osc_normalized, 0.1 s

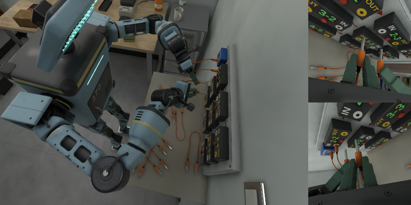R 550 44 303, 62 60 -50, 1 -65 -76, 13. L 558 114 293, 65 -44 -62, 0 -81 58, 13. Base. Camera 449 -366 896, -10 46 -88, 98 22 0

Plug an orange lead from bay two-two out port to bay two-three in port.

[0.093, -0.031, -0.031, 0.000, 0.000, -0.014, 1.00, 0.093, 0.038, -0.032, 0.000, -0.014, -0.014, 0.99, 0.000, 0.000, 0.000]
